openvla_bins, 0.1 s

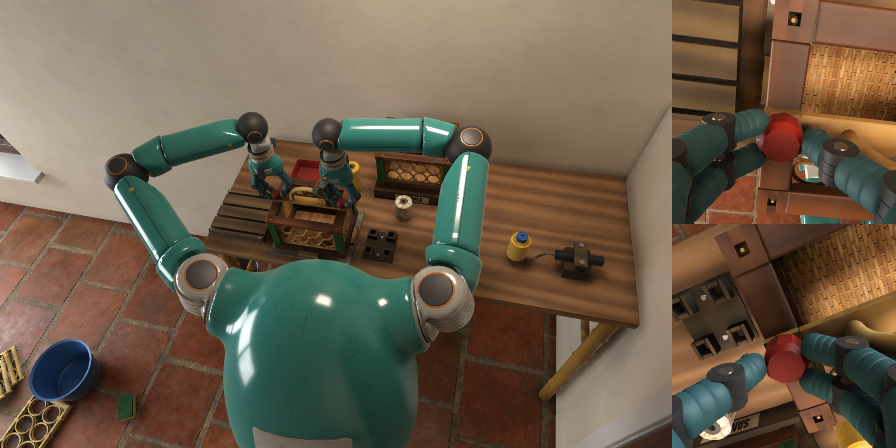R 16 -62 1189, 14 57 81, -82 -39 42, 19, tips 0 -19 145, 12 18 146, -12 17 146. L -162 -87 1237, 13 57 81, 97 9 -21, 19, tips 0 18 146, 12 -17 147, -12 -18 146. Base. Camera 1106, -13 -57 -81

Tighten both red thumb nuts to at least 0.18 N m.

128 128 128 134 153 164 8 128 128 128 128 128 128 128 129 128 128 128 128 134 153 164 7 128 128 128 128 128 128 128 128 128 128 128 128
